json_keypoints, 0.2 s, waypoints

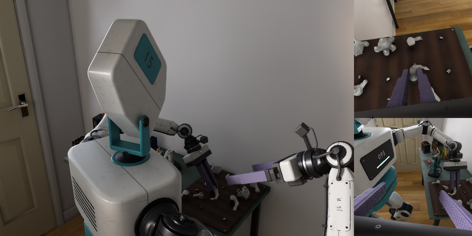R 338 -160 1071, -28 83 -48, 96 22 -18, 128. L 508 164 788, 17 -54 -82, -95 -31 0, 19. Camera -231 -671 1533, 52 77 -37, 83 -56 -1
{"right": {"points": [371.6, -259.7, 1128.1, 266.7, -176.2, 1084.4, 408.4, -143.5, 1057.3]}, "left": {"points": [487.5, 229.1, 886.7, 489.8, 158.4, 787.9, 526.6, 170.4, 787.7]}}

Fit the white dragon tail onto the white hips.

{"right": {"points": [369.2, -261.4, 1129.2, 264.5, -177.8, 1085.4, 406.3, -145.1, 1058.8]}, "left": {"points": [490.0, 225.9, 910.0, 504.0, 155.2, 813.5, 523.2, 161.5, 813.8]}}
